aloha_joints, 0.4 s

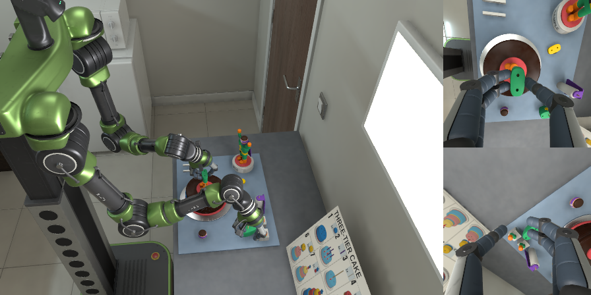R joints -1 14 102 -21 -81 -150, 593 -250 175, 0 1 -100, -85 53 0, 32, tips 0 -25 146, 12 24 147, -12 24 147. L joints -39 0 118 -34 -84 -154, 453 37 182, 11 20 -97, 99 -4 10, 20, tips 0 19 146, 12 -19 146, -12 -18 147. Torso joints 779. Base. Camera 435 -959 1370, 6 69 -72, 100 -9 0
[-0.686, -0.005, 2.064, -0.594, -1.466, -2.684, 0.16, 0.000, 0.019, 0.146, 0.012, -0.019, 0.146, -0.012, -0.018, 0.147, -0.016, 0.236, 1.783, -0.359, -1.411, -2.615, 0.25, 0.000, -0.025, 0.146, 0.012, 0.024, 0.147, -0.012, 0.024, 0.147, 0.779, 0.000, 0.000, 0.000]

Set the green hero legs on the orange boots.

[-0.687, -0.035, 1.991, -0.603, -1.380, -2.625, 0.04, 0.000, 0.017, 0.145, 0.012, -0.017, 0.146, -0.012, -0.015, 0.146, -0.016, 0.236, 1.783, -0.359, -1.411, -2.615, 0.25, 0.000, -0.025, 0.145, 0.012, 0.024, 0.147, -0.012, 0.023, 0.146, 0.779, 0.000, 0.000, 0.000]
